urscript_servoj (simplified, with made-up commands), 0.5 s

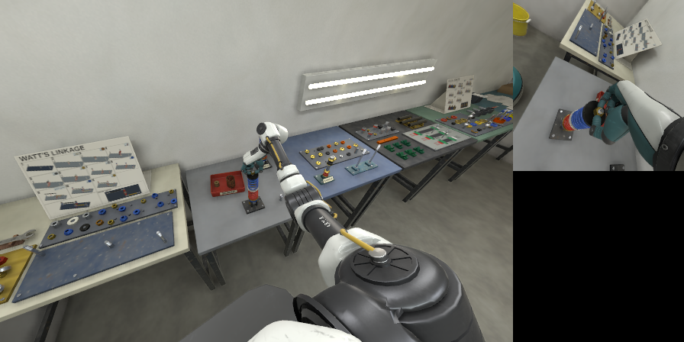R joints 43 25 67 55 -99 -65, 561 -337 248, 0 0 -100, 43 91 0, 7, tips 17 29 106, 18 60 108, 6 43 74, -10 40 66, -21 39 59. Torso joints 437. Base. Head -32 43. Camera 65 -49 806, 62 -39 -68, -53 -85 0
servoj([0.7582, 0.4341, 1.1691, 0.9597, -1.7237, -1.1402])
rq_move(236)
set_thumb([0.017, 0.029, 0.106])
set_index([0.018, 0.060, 0.108])
set_middle([0.006, 0.043, 0.074])
set_ring([-0.010, 0.040, 0.066])
set_little([-0.021, 0.039, 0.059])
set_torso([0.437])
set_base([0.000, 0.000, 0.0000])
set_head([-0.5601, 0.7492])

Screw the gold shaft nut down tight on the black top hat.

servoj([0.4594, 0.3565, 1.6224, 0.4307, -1.4351, -0.0996])
rq_move(255)
set_thumb([0.019, 0.040, 0.101])
set_index([0.020, 0.050, 0.102])
set_middle([0.006, 0.043, 0.069])
set_ring([-0.010, 0.040, 0.061])
set_little([-0.020, 0.039, 0.055])
set_base([0.000, 0.000, -0.0001])
set_head([-0.5583, 0.7493])
